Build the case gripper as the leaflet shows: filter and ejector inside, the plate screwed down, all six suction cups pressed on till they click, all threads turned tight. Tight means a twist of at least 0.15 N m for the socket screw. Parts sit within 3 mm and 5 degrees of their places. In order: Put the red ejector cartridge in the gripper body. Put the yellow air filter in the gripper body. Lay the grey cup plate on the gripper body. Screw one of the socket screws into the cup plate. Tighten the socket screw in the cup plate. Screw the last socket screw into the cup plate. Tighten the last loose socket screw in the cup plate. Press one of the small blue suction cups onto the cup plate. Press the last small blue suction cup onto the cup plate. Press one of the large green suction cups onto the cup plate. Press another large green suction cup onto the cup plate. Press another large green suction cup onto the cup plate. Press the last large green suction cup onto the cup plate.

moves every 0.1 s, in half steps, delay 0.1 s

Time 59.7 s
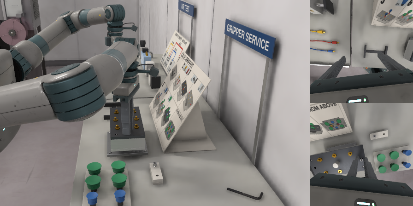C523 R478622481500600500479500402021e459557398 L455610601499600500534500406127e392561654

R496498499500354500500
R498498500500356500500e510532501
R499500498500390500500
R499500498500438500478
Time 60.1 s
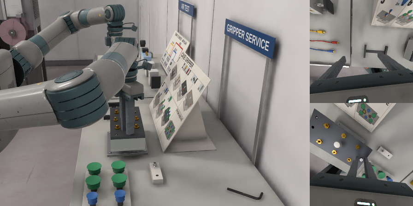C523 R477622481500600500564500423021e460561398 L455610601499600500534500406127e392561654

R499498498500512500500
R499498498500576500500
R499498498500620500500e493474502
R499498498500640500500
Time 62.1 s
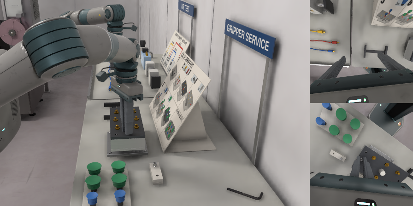C523 R477622481500600500457500590012e450536402 L455610601499600500534500406127e392561654

R500498498500648498500
R502498499500648498500e473448532
R500498498500648498500
R500498498500648498500
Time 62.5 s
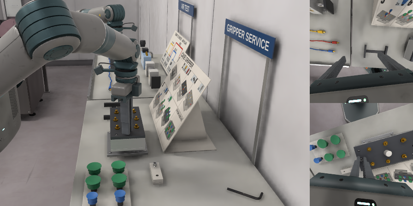C523 R477622481500600500538500593012e446528406 L455610601499600500534500406127e392561654

R500498498500648498500
R501498496500648500500e466444551
R501498496500648500500
R501498496500644500500
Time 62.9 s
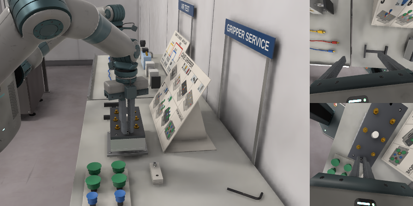C523 R477623481500600501594500534012e441519412 L455610601499600500534500406127e392561654

R501498496498610500500
R501498496498564500500
hold
hold
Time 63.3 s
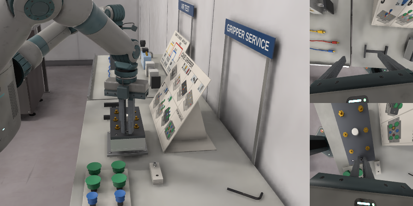C523 R477623481500600501598500479012e436512420 L455610601500600500534500406127e392561654

hold
hold
R499498498500500500500
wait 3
R499498498500500500500
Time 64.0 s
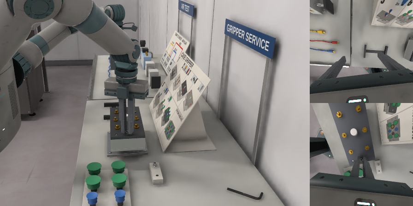C523 R477623481500600500597500475012e435511420 L455610601499600500534500406127e392561654

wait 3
R499498498500452498510
R499498496500404498500
R499498496500366500500
R499500496498356500500e556580434
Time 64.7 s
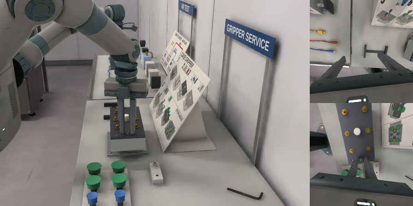C523 R477622481500600500600500495022e437513418 L455610601500600500534500406127e392561654

R499498498498354500500
R499498498500352500500
R499498498500352500500
R499498498500352500500
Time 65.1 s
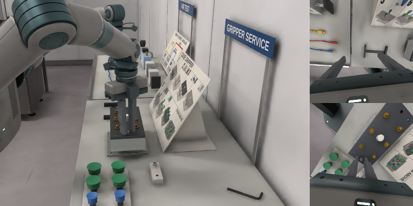C523 R478622481500600500572500570022e445525408 L455610601500600500534500406127e392561654

R498498500500352500500e529554476
R499500498500352500500
R499500498500352500500
R499500498500352500500e523550483
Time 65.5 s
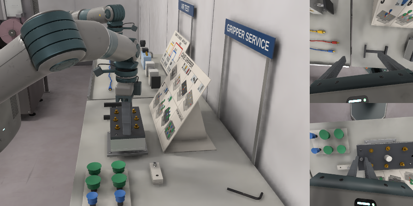C523 R478622481500600500507500600022e449534403 L455610601500600500534500406127e392561654

R498498500500352500500
R498498500500352500500
R497498497500352500500e519544488
R497500497500352500500
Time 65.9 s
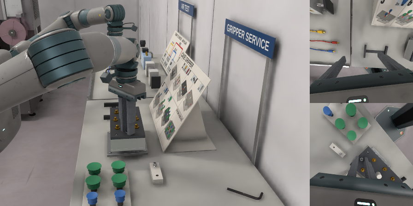C523 R478622481500600500423500564022e453542400 L455610601500600500534500406127e392561654

R497498497500352500500
R499500498500352500500e517542496
R499498498500352500500
R499498498500352500500
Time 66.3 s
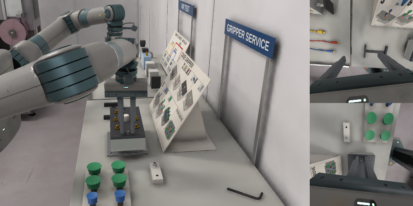C523 R477622481501600500400501496022e456549398 L455610601500600500534500406127e392561654

R499498498500352500500e515538500
R499500498498360500500
R498498500498398500500
R498500500498452500478
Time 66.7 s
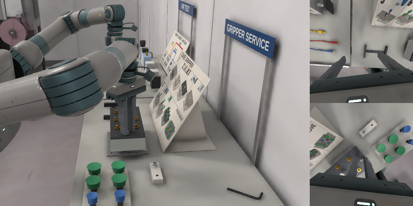C523 R478622481500600500443501417022e458555398 L455610601499600500534500406127e392561654

R498498500500526500500
R497500497500586500500e493480502
R498500500502626499500
R498500500502642499500
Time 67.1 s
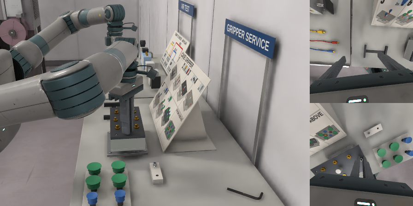C523 R477622481500600500447500415011e458555398 L455610601500600500534500406127e392561654

R498500500502648500500e488466505
R498500500502648500500
R498500500502648500500
R500500500500648498500e485460511
